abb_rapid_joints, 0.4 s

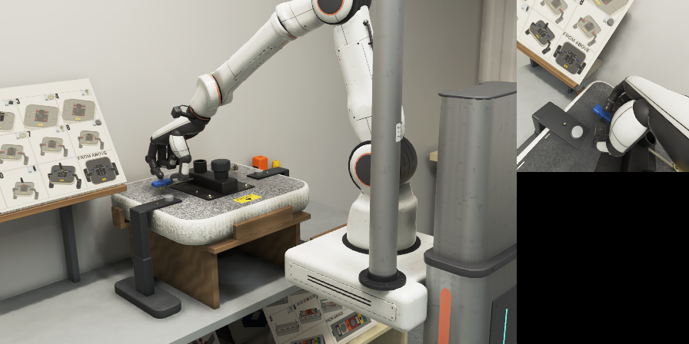R joints -13 10 116 7 18 -8, 637 173 291, 1 13 -99, 99 14 3, 18, tips 24 39 154, 24 94 157, 9 62 105, -14 57 94, -31 56 84. Torso joints 542. Base. Camera -692 1026 748, 72 -64 -27, -67 -74 -3
MoveAbsJ [-12.5,10.1,115.8,7.5,17.8,-8.3], vmax, fine, tool0;
g_MoveTo 17.5;
Set_thumb [24.5,39.2,154.2];
Set_index [24.2,94.1,156.9];
Set_middle [9.2,61.9,104.9];
Set_ring [-13.9,56.8,93.9];
Set_little [-30.6,55.7,84.3];
Set_torso [541.6];
Set_base [0.0,0.0,0.0];

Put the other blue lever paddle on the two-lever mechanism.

MoveAbsJ [-12.3,8.5,115.3,6.0,20.2,-8.1], vmax, fine, tool0;
Set_thumb [24.4,38.7,154.2];
Set_index [24.3,93.8,156.7];
Set_middle [9.2,62.0,104.4];
Set_ring [-13.9,56.8,94.0];
Set_little [-30.4,55.7,84.3];
Set_base [0.1,-0.1,0.0];
